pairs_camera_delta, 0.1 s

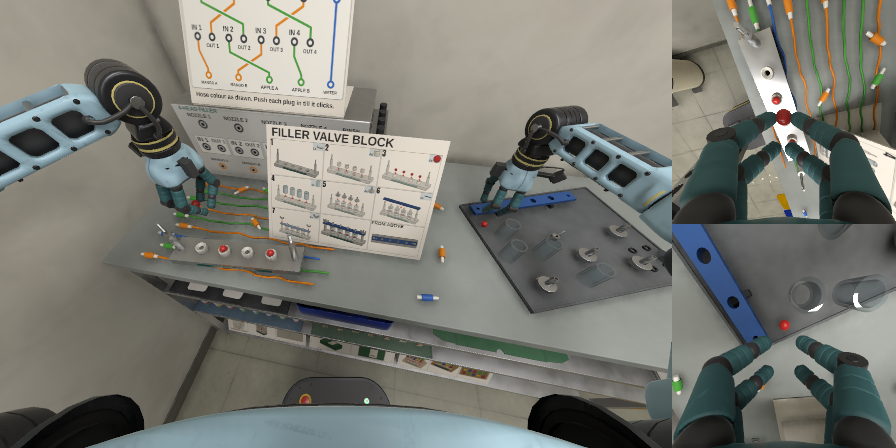R 418 -52 617, 0 62 79, -26 76 -59, 24, tips 19 -20 131, 19 20 131, -19 20 131, -19 -20 131. L -285 -42 487, 0 61 79, 42 -72 56, 13, tips 19 14 131, 19 -15 131, -19 -11 130, -19 9 129. Base. Head 0 52. Camera 552, 0 -61 -79

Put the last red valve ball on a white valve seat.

R: position x=-1 y=+12 z=+13 rotation rx=+3.4 ry=-2.4 rz=+0.9 grip=-1 thumb thumb_x=+0 thumb_y=-1 thumb_z=+0 index index_x=+0 index_y=+0 index_z=+0 middle middle_x=+0 middle_y=+0 middle_z=+0 ring ring_x=+0 ring_y=+0 ring_z=+0 | L: position x=+0 y=+0 z=+0 rotation rx=+0.0 ry=+0.0 rz=+0.0 grip=-13 thumb thumb_x=+0 thumb_y=-4 thumb_z=-2 index index_x=+0 index_y=+7 index_z=-2 middle middle_x=+0 middle_y=+0 middle_z=+0 ring ring_x=+0 ring_y=+0 ring_z=+0 | base forward=+0 left=+0 turn_left=+0.0
